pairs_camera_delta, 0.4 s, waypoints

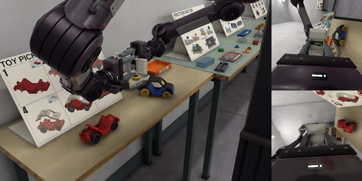R -48 -100 942, -62 36 -70, 2 89 45, 49. L -15 -85 911, 59 -37 72, 2 89 45, 49. Base. Camera 536, -2 -90 -45

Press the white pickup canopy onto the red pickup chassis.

R: position x=+0 y=+0 z=+0 grip=+27 | L: position x=+0 y=+0 z=-1 rotation rx=+0.1 ry=+0.1 rz=+0.0 grip=-17 | base forward=+0 left=+0 turn_left=+0.0
